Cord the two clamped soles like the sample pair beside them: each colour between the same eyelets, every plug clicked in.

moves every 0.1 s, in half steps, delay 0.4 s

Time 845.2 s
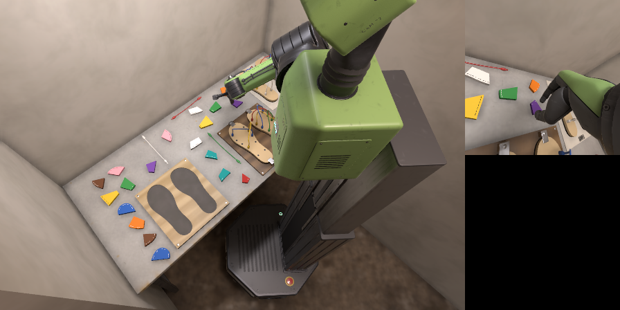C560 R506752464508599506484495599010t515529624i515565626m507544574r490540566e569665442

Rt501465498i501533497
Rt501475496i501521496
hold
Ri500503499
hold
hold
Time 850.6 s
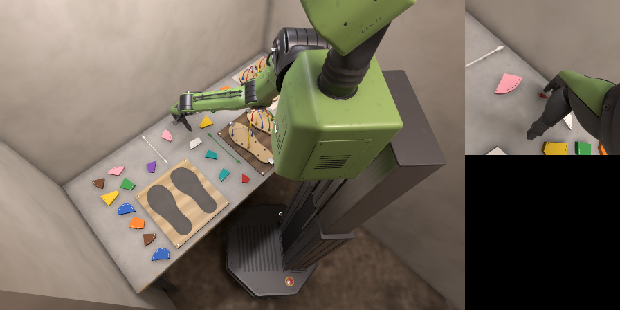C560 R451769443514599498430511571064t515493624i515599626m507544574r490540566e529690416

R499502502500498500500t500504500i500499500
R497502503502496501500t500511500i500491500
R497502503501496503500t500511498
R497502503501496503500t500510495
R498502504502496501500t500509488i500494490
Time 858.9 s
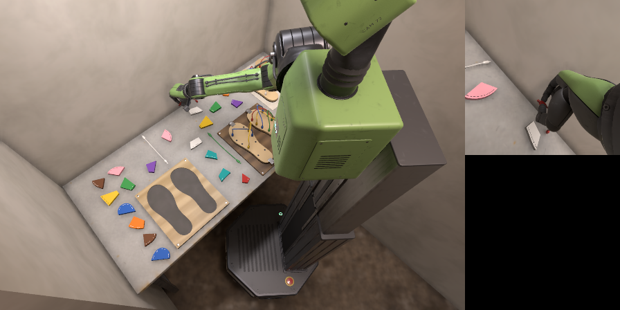C560 R453747455499598518417489554000t518535606i519556608m506545565r490541558e545681432

R570480482495520497500
R554484483496516498500
R536492488496512498500
R523496493499508497500
R511498496
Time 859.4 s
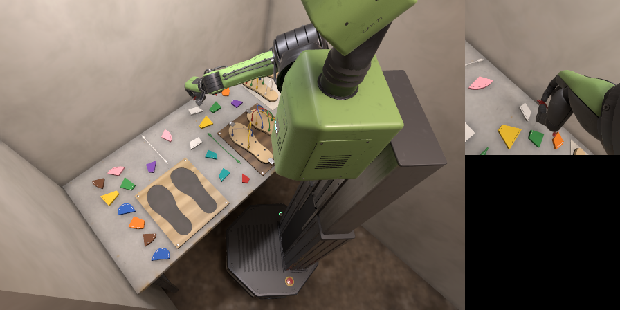C560 R472737451502599514427492568000t518535606i519556608m506545565r490541558e559669443

R503500497
hold
hold
hold
hold
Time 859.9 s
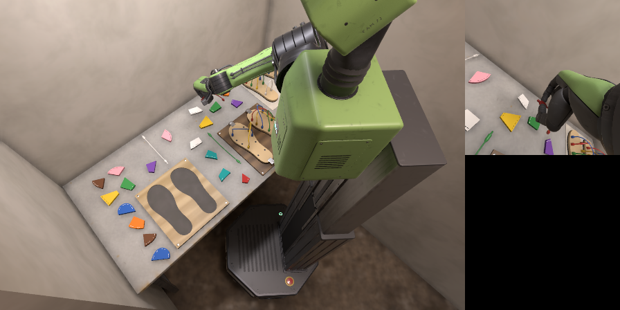C560 R478736449504599513431494572000t518535606i519556608m506545565r490541558e562665445

B500500503
B500500512
B500500525
B500500538
R496500498 B500500549
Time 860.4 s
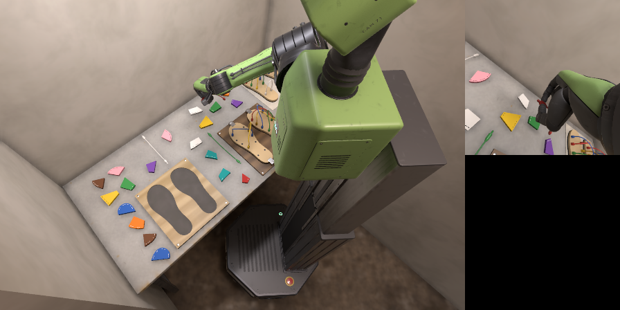C560 R478736449504599513431494572000t518535606i519556608m506545565r490541558e562666445

R497500497 B500500559
B500500567
R499498497 B500500572
B500500576
B500500578
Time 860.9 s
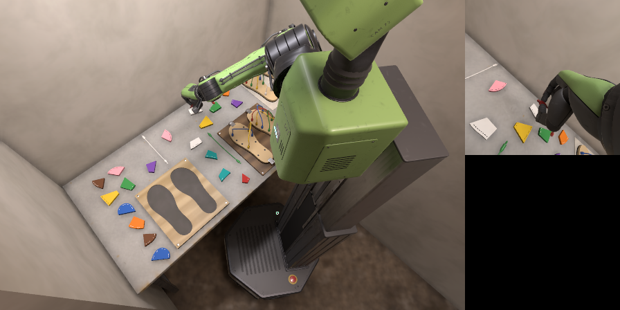C560 R462736435502599513421494561000t518535606i519556608m506545565r490541558e546666443

B500500578
B500500576
B500500571
B500500565
B500500557
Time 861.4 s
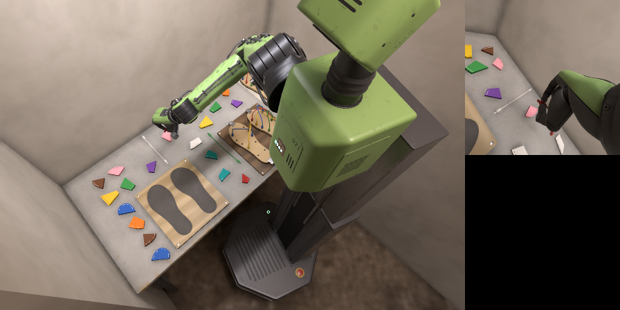C560 R439736403499599513407494537000t518535606i519556608m506545565r490541558e517666434

B500500547
B500500535
R501500503 B500500523
B500500511
R501500503 B506500502
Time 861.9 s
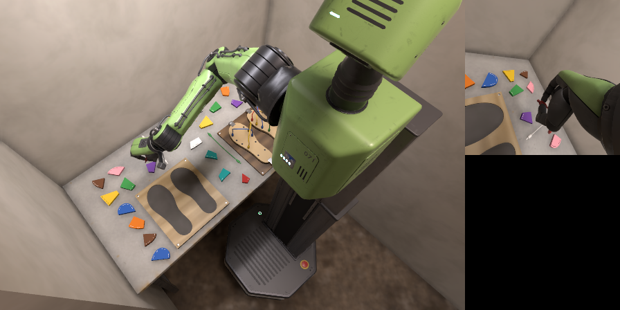C560 R427736373496599513401494515000t518535606i519556608m506545565r490541558e496666421

B519500499
B535500499
B547500500
B555500500
B559500500
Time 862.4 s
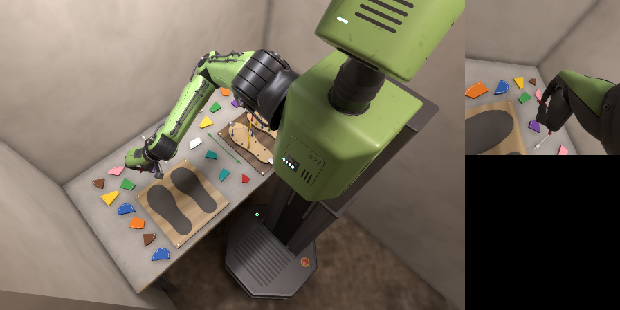C560 R425735367495599512401493510000t518535606i519556608m506545565r490541558e490666416

B557500500
B551500500
B540500500
B525500500
B510500499
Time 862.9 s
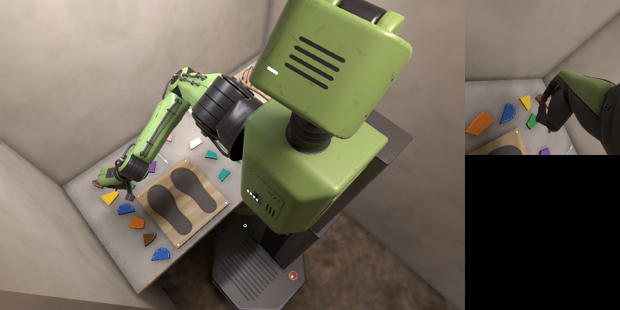C560 R403736346495599512401494510000t518535606i519556608m506545565r490541558e470666397

B501500493
B498500481
R503498503 B499500468
B500500456
R498500499 B501500446
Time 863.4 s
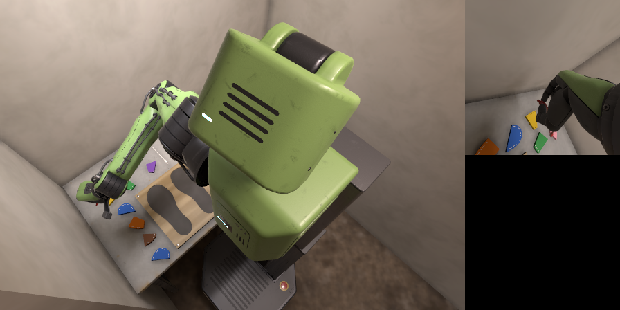C560 R394736339495599513401494511000t518535606i519556608m506545565r490541558e461666389

R501500503 B500500437
B500500430
R503500503499502502500 B500500426
B500500423
R499500497500500500500 B500500422
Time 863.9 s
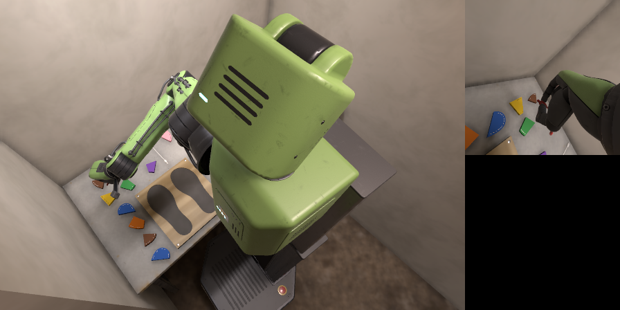C560 R401736362497599513404494527000t518535606i519556608m506545565r490541558e476665401

B500500423
B500500426
B500500432
B500500440
B500500449
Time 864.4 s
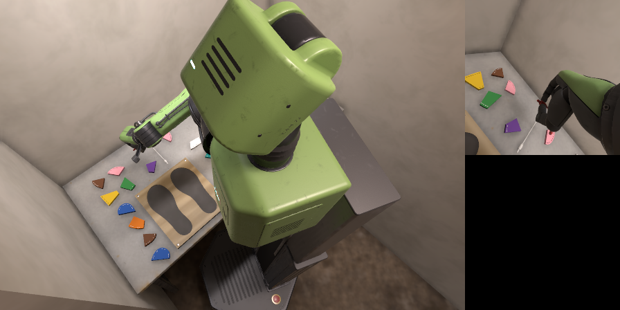C560 R422736396501599513416494554000t518535606i519556608m506545565r490541558e504665412

B500500460
R496498498 B500500472
B500500484
R496500498
hold
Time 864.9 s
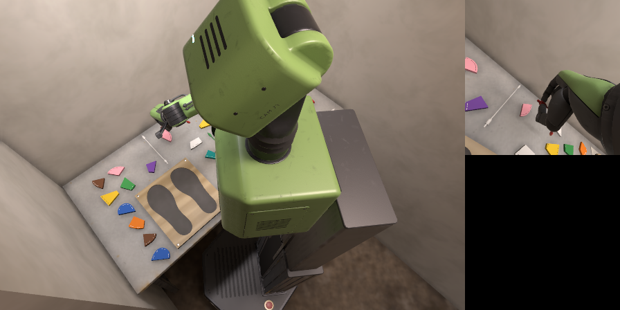C560 R443736417503599512429494570000t518535606i519556608m506545565r490541558e527665415

hold
hold
hold
hold
R505500498
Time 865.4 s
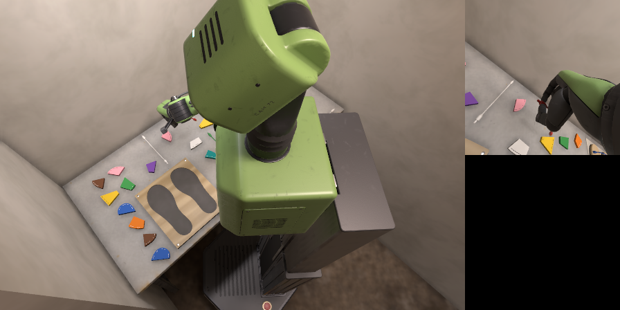C560 R446736419504599512431494572000t518535606i519556608m506545565r490541558e530666415

R515500496497500501500
R532502493495500502500
R549506490493498501500
R567514485487496500500
R581520478480496500500
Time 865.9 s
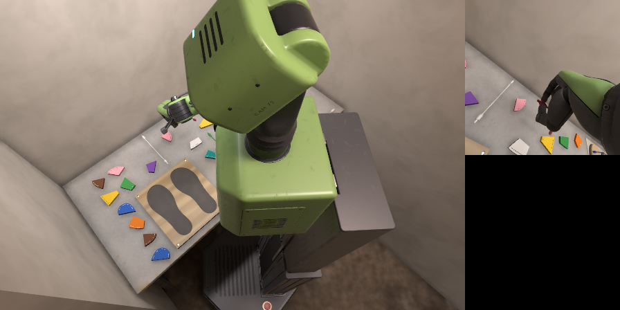C560 R447736419504599512431494572000t518535606i519556608m506545565r490541558e530664416

R587520474473496496500
R582520474472498494500
R550532481484500497500
R514546489
R490558480
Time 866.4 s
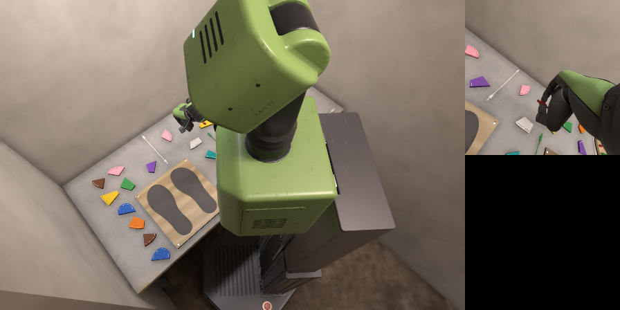C560 R465739414503600497429505570000t518535606i519556608m506545565r490541558e535647425

R478564466501500498500
R470572460
R464576464498500495500
R464574468496500494500
R471568471495500496500
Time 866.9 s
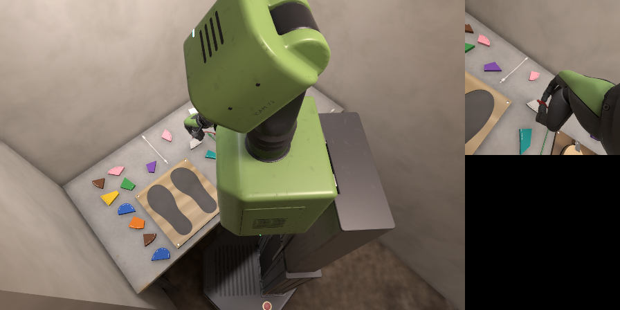C560 R469752408505599490429510570000t518535606i519556608m506545565r490541558e545662412

R481556478496498498500
R491542487496498498500
R495528496
R496516498
R498508499
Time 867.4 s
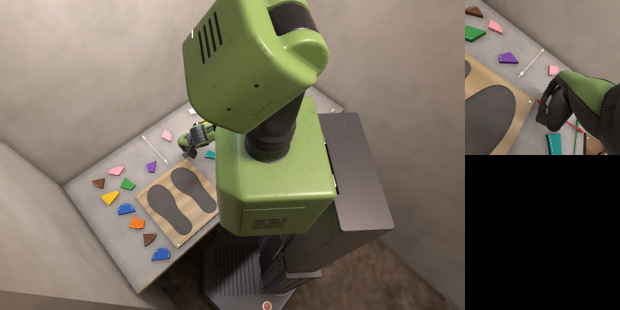C560 R461771400509599487429515569000t518535606i519556608m506545565r490541558e539683392

R500504500t501502499i500497498r500501499
R500502500t500501500i500499500r500501500
Rt500499500i500501500r500499500
Rt500498500i500502500r500499501
Rt500497500i500504500
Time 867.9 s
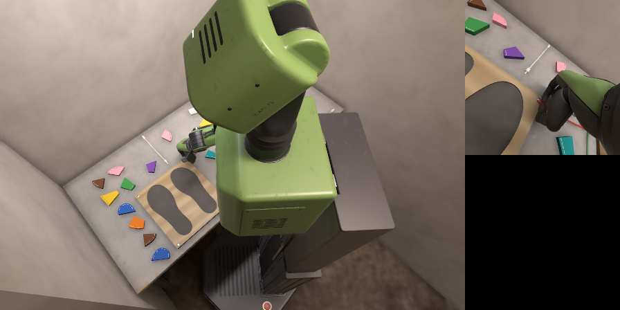C560 R460775399509599486429516569000t518535606i519556608m506545565r490542558e537685389

Rt500496500i500504500
Ri499505500m500499504r500499503
Rt500499500m500499507r500499505
Rm500499507r500499506
Rm500500505
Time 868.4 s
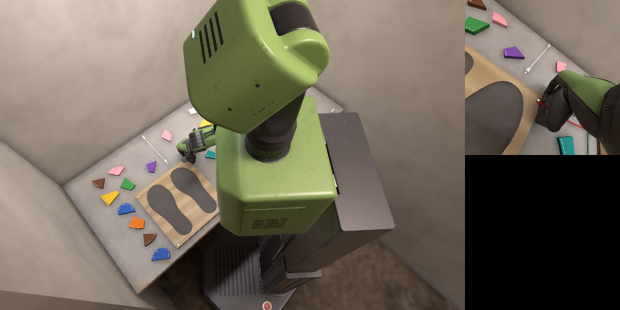C560 R460776399509599486429516569005t518532607i519560608m506545565r490541558e537685389

Rm500500503r500500503
hold
hold
R500492500m500500501
R500484500
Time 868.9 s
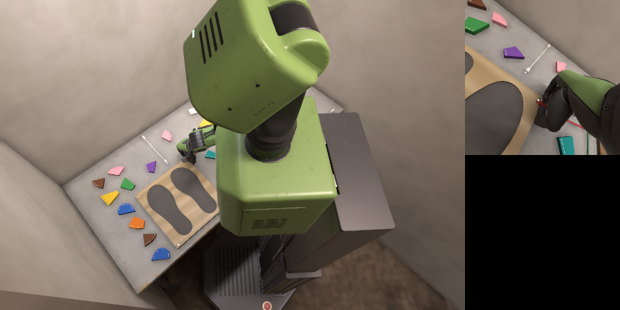C560 R460776399509599486429516569007t518531607i518563608m507543573r490540565e537685389

R501478498
R501474498502500501500
R500476500
R500484500
hold
hold
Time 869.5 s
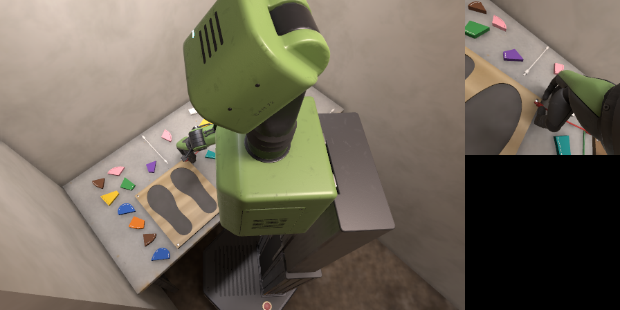C560 R460771399509599487429515569007t518531607i518563608m507543574r490540566e539683391

R500498500
hold
hold
Rt500497504i499504505
Rt500486514i497517515
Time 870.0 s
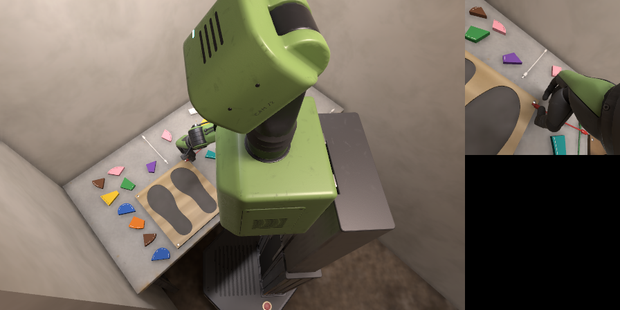C560 R460769399509599488429515569007t518531607i518563608m507543574r490540566e539682393

Rt501470517i497533516
Rt501463512i499536509
Rt499471504
Rt497485499i501511498
Rt497495498
Rt498498499
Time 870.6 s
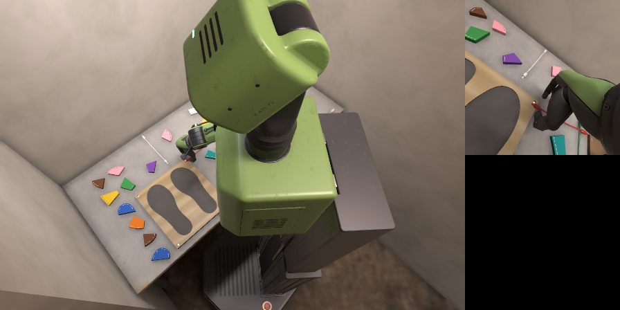C560 R460769399509599488429515569040t518510623i514588625m507543574r490540566e539682393

Rt499507501i500496501
R504498502497500505500t500516501i500488501
R506494505496500509500t500517501i500488501
R507494508495500511500t500513500i500491499
R507494508494500513500t500513500i500491499
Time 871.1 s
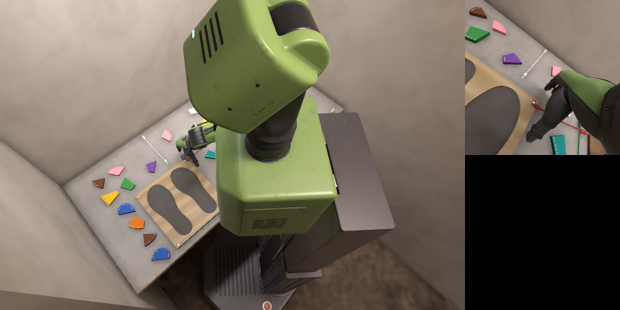C560 R460769399509599488429515569070t515488623i515604624m507543574r490540566e539682393

R507494508491500514500t500515500i500489500
R506494507490500517500t500514500i500487500
R504496506488498516500t500510500i500487500
R504498506488498516500t500508500i500488500
R504498506488498516500t500508500i500488500
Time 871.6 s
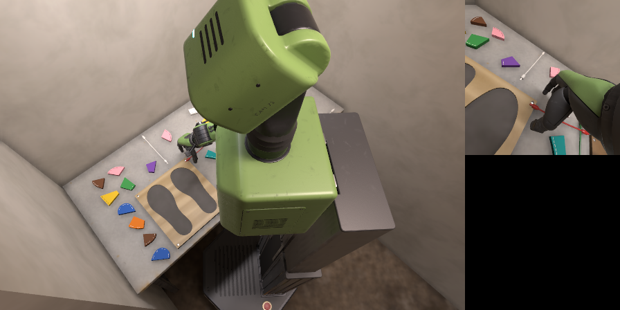C560 R462768400500599483428511568039t515511624i515587625m507543574r490540566e543678397

R504498506486498516500t500499500i500498500
R505496504486500516500t500505499i500494499m500500498r500500499
R505498504486500516500t500501500i500498500m499500500r500500501
R505498504486498516500t500504499i500495499r500500499
R506498505487498514500t500501500i500499500m500500501r500500501
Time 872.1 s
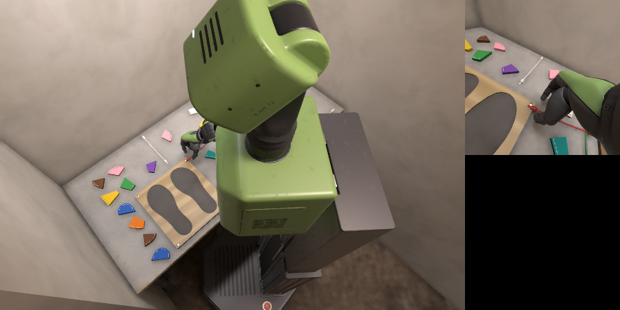C560 R462767401485595473425507566014t515526624i515568625m507543574r490540566e546673401

R506498505487500514500t500502500i500498500
R506500507487500514500t500505499i500495499m500500498r500500499
R507500508487500514500t500499500i500501500m500500501r500501500
R508500506487500514500t500504499i500497499m500500499r500500499
R508502506487500514500t499498501i499502501m500500501r500500501
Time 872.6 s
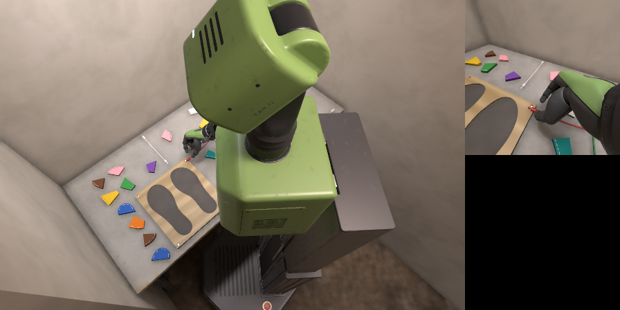C560 R463766402473588460424506565010t515529624i516565625m506543574r490540566e547671403

R508504506487500514500t500502500i500498500
R509504504490500513500t501505499i501495499m500500498r500500498
R508506502493500510500t500499500i500501500m500500501r500500501
R506508501494502508500r500500501
R505508503494502508500i499504501r500500501
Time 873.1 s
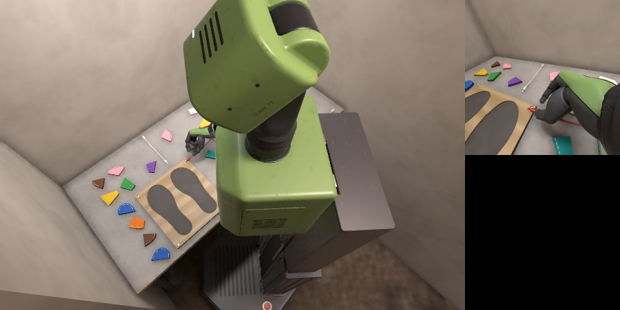C560 R465766404463578450423504564007t515531624i515563625m506543573r490540566e546672402

R504506502497502507500t500498501
R503506499497500505500
R501506498
R500504500499500502500
R500502500
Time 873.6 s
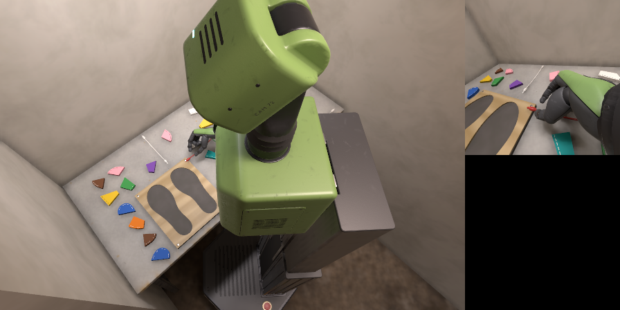C560 R466767404456571445423501564008t515530624i515564625m506543574r490540566e545675399

R500500500500500500500
hold
hold
R493508497502502501500t500503499i500498499
R487518494504502502500t501508498i501494498m500500498r500500498
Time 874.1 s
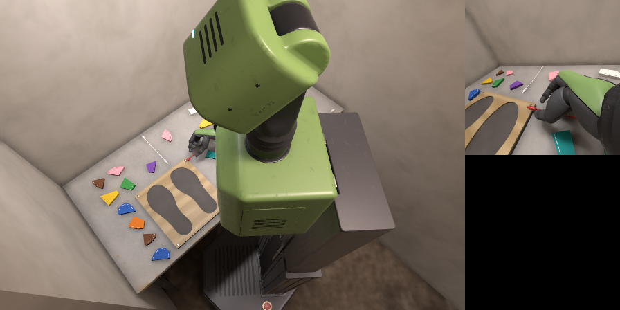C560 R467768404454569445423500564009t515530625i515564625m506543574r490540566e544677398

R485522491505504503500t500503500i500499500m500501500r500499500
R485522489t500505499i500497499m500500498r500500499
R489518490504502502500t500506499i500494499m500500497r500500497
R493512492502502501500t500497501i500501501m500500501r500500501
R497506497r500500502
R499502497m500500502
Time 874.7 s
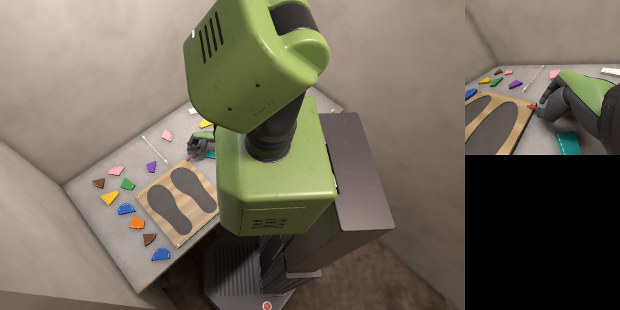C560 R464772403452570448425497566003t515534624i516561624m506544574r490540565e541681394

Rm500500501
Rt500505500i500496500
Rt500506500
Rt499506500i500495500
Rt500506500i501495500
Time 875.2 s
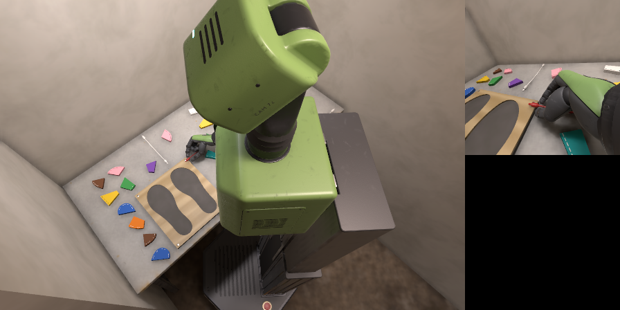C560 R463774402451570449425497567006t515532625i516562625m507543574r490540566e540682392

Rt500505500i501495500
Rt500506500
Rt500506498i500495498m500500499
Rt501509497i501492497m500500497r500500497
Rt500507497i501493498
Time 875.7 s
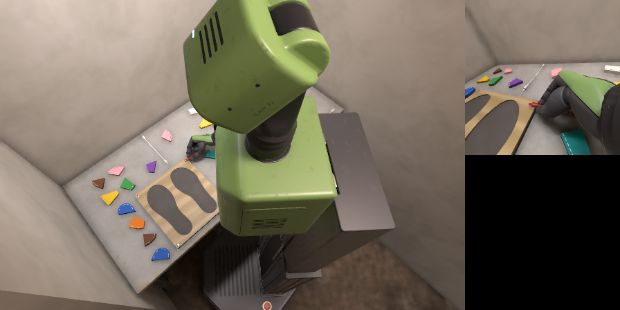C560 R463774402451570449425497567000t515539625i516556626m507543574r490540566e540682392

Ri501493498m500500497r500500497
Rt500507498m500500497r500500497
Rm500500497
hold
Rm500500498r500501499
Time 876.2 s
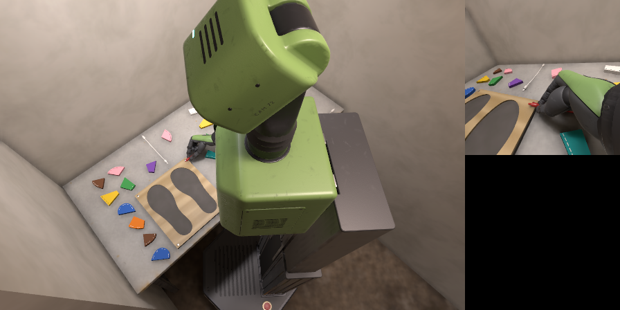C560 R463774402451570449425497567000t515540625i516555626m507543571r490540563e540682392

hold
hold
R500492500
R499480502498498499500
R502458510496494498500
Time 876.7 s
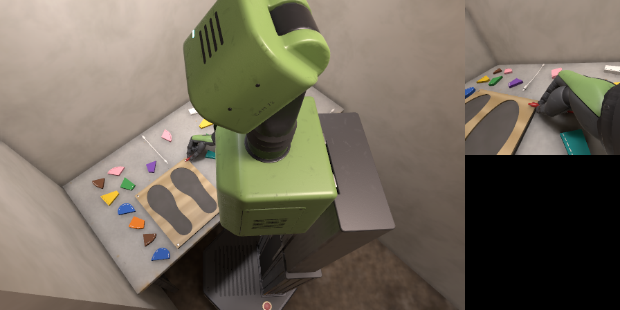C560 R463774402451570449425497567000t515540625i516555626m507544568r490541561e540682392

R507436519494490495500
R511414525489484495500t500508498i501493498r500500499
R511402525485478493500t501509497i502492497
R510408520485474495500t501510497i502490497m500501498r500501498
R509426513490472498500t501511496r500501498
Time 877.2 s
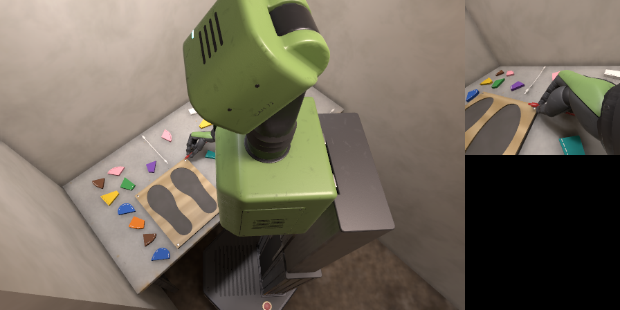C560 R463765404455570445423500563000t515540625i516555626m507544568r490541560e544675399

R507456508505472504500t500512496i501488496m500500497r500501498
R504482500516474512500t501512496m500500497r500501498
R505498498524476515500r500501498
R505502498527476517500t501511497i502490497m500501498
R507504499527476517500t500508498i501493498m500501500
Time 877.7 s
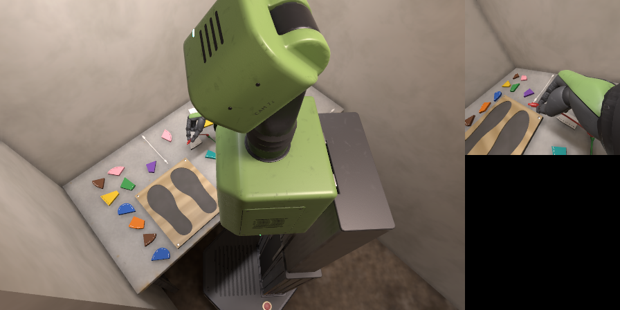C560 R466745408472567431410506543000t515540625i516555626m507544566r490542558e542655418

R507504499526476516500t500507498i501494498m500500502r500499502
R510504498526478516500m500499503r500499503
R512504499526476516500m500499503r500499503
R513504500528476515500i501493498
R513502500528476515500
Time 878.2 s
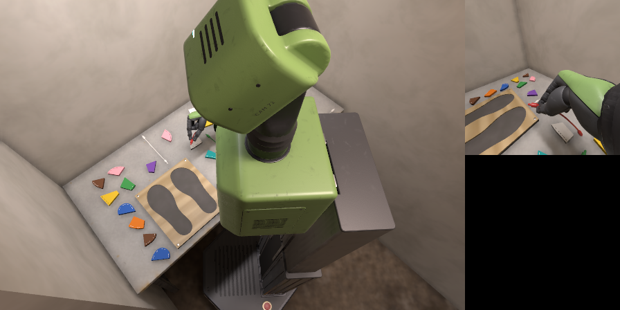C560 R468746408475578442404485521000t515540625i516555626m507545564r490543556e542655418

R513504500526478516500
R516504499526478516500
R518504499526478516500
R518504499527478517500
R518504499527478517500
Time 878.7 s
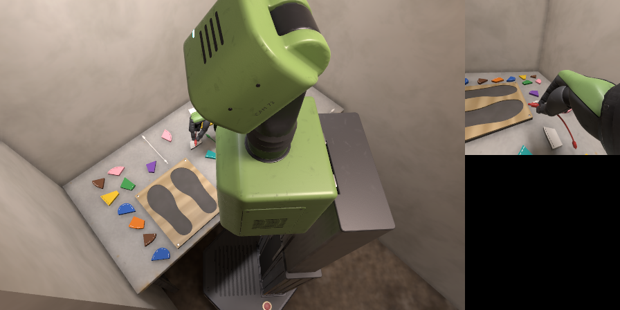C560 R471747409473587458405468495000t515540625i516555626m507544567r490542559e543655418

R520504500527478517500
R522504501527478517500
R522502501527478517500
R522502501527478517500
R522502501527480517500
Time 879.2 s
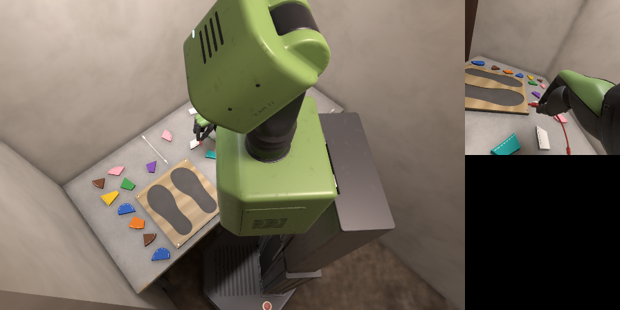C560 R476749409466590474415459467000t515540625i516555626m507544567r490542559e545655417

R522502501527480517500
R523502502527480517500
R525502503527480517500
R525500503527480517500
R523500502527480517500
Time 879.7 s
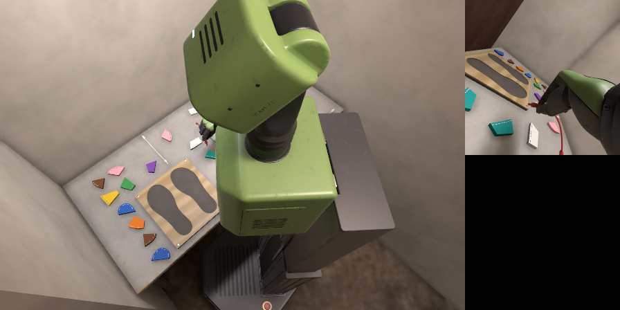C560 R481750410455589489431458441000t515540625i516555626m507544567r490542559e547654416

R525500503529480518500
R526498501529480518500
R526498501529480518500
R527496504527480517500
R526496505527480517500
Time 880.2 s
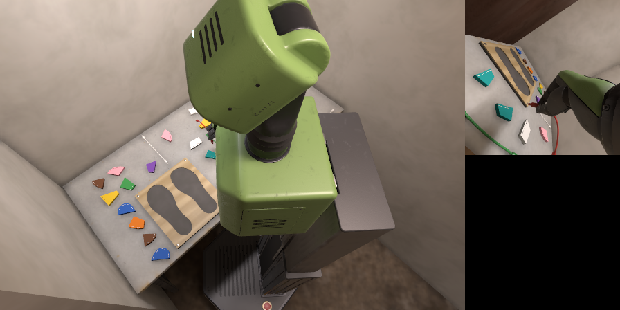C560 R487750412442581502450466420000t515540625i516555626m507544567r490542559e550653415

R527496504529480518500
R529498504530480516500
R529496504530482516500
R529494504529482518500
R529494504529482518500
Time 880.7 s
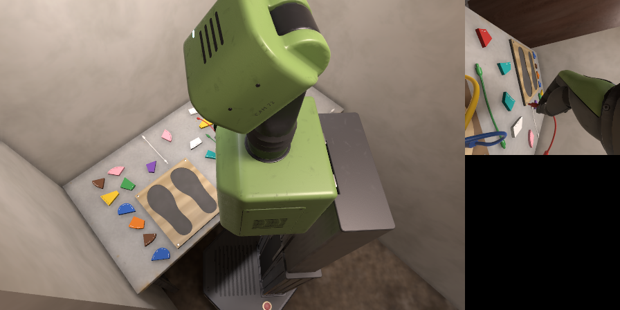C560 R494748413428569510471483406000t515540625i516555626m507544567r490542559e553651414

R527494504530480516500
R529494504530480516500
R529494504528482515500
R524494505525484512500
R519494502520488509500
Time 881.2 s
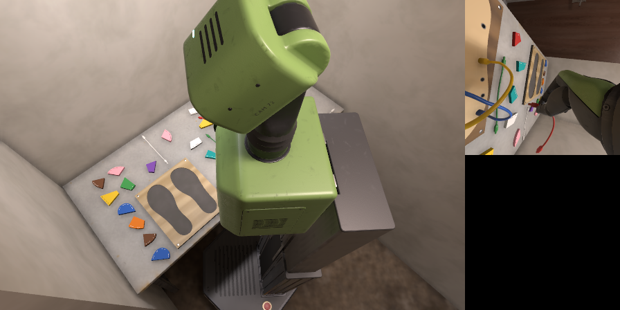C560 R501746414416553513489507401000t515540625i516555626m507544567r490542559e557649413

R513496501513492506500
R506498501509496504500
hold
hold
R500500500500500500500
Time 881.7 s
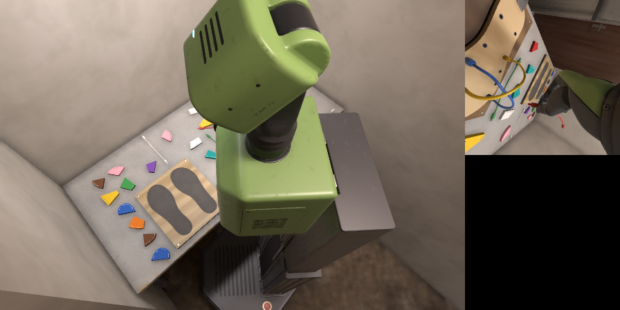C560 R507745415410542511500526403000t515540625i516555626m507544567r490542559e559647413

hold
hold
hold
hold
hold
